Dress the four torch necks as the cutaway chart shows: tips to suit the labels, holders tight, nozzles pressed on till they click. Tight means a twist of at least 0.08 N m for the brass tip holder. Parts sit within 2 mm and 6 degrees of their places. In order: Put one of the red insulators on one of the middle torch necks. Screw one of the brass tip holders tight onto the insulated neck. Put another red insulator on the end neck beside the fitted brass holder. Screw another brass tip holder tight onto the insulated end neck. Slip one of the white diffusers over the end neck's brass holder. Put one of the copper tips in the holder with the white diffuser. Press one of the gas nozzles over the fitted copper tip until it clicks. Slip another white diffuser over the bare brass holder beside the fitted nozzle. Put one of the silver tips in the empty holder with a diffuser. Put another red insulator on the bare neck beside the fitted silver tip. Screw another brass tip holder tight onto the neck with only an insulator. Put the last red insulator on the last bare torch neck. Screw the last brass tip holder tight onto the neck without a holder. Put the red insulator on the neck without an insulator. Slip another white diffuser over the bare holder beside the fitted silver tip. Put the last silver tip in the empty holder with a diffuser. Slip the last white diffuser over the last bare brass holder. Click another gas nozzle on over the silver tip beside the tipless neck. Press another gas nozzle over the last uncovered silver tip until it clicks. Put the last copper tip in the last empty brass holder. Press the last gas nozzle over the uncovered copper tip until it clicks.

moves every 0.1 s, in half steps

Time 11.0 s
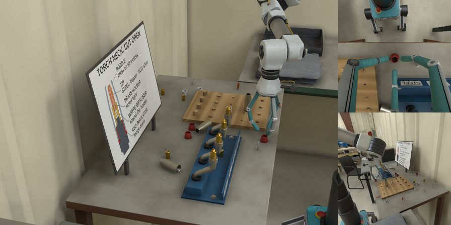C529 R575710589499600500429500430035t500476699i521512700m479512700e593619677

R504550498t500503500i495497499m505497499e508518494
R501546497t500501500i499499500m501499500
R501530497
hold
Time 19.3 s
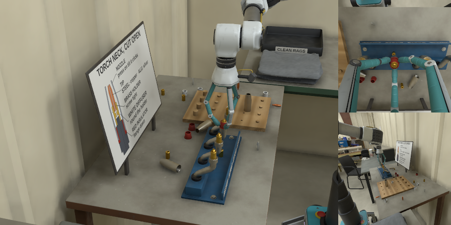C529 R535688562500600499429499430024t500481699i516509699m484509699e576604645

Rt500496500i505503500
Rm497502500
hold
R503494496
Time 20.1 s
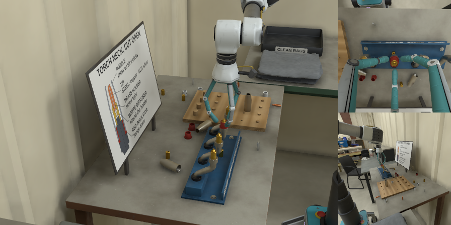C529 R535683562500600499430499429034t500477699i520512699m480512699e576602645

R530434494500434500500
R543448492502412499500t500503500m503498500
R547470492503404501500i498499499m502498499
R544504494502400499500t500499500i500500501m499500500
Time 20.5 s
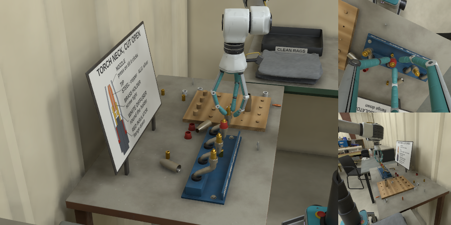C529 R541676561500600499468499405025t500480699i516509699m484509699e575597647

R531536496502396499500t500500501i499499500m501499500
R521568496500402500500t500504499i494496498m506497498
R512590496500416500500t500500501i499500500m499500501
R507604496500440500500t500500501i502501501m498501501e510536488
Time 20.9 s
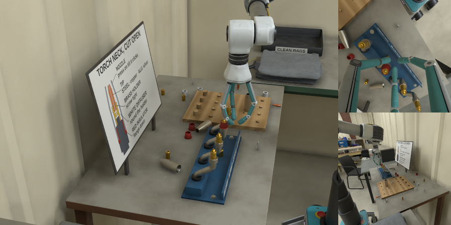C529 R544687561500600500518500402022t500481699i514508699m485508699e575600647

R505608497e512544483
R504598498
R504582498
R502554499
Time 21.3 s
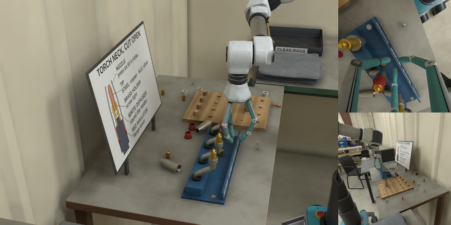C529 R544702561501600500528500404025t500481700i516509700m484509699e577606644

R502530499
hold
hold
hold
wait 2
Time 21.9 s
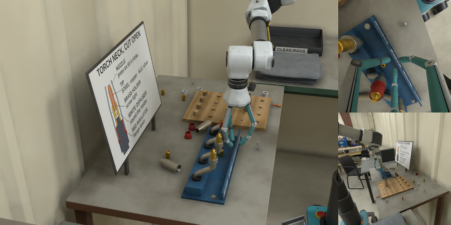C529 R544704561500600500528500404025t500481700i516509700m484509699e578609644

hold
R502498499
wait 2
R491506500
R481514503
R475518504
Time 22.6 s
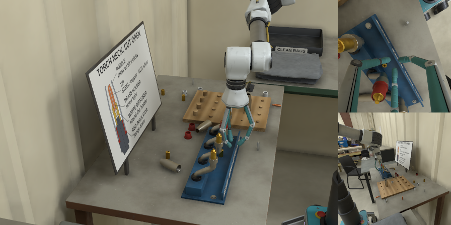C529 R543706562500600500528500404025t500481700i516509700m484509699e578609643

R477516503
R485510501
hold
hold
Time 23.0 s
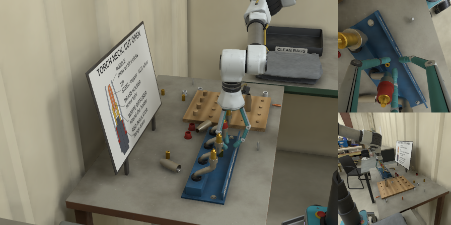C529 R540708562500600500528500404025t500481700i516509700m484509699e578610642

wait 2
R495502498
R490504498
R484508499
R482510500
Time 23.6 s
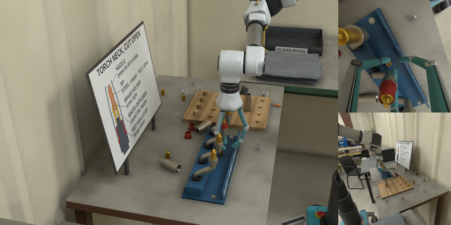C529 R538709562500600500528500404025t500481700i516509700m484509699e578610641

R483510502
R483512502
R487514502
R489520501
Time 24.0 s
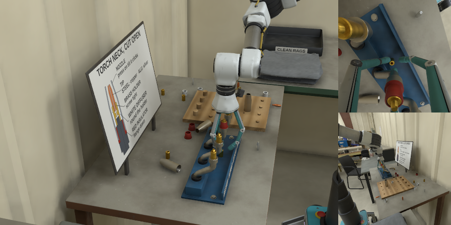C529 R536711563500600500528500404025t500481700i516509700m484509699e578611640

R491520500
R495518498
R497512499
hold
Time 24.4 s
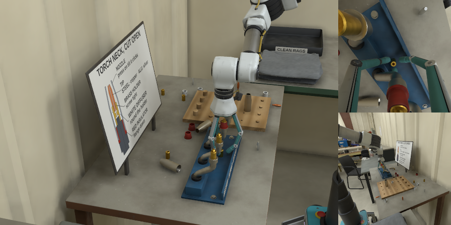C529 R534714563500600500528500404025t500481700i516509700m484509699e579612639

hold
Rt500504499i497499500m502499500
Rt500506499i495498500m504498500
Rt500506500i495497500m504498500
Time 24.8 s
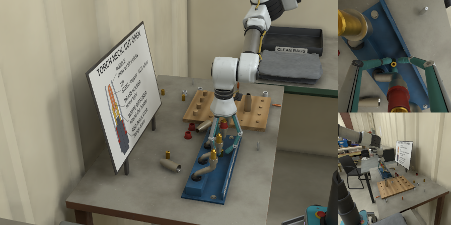C529 R534714563500600500528500404017t500486699i513508700m486508699e579613639

Rt500504500i496497500m504498500
R501498497t500505500i496497500m504498500
Rt500501500i495497500m500499500
Rt500502499i497499499m502498499
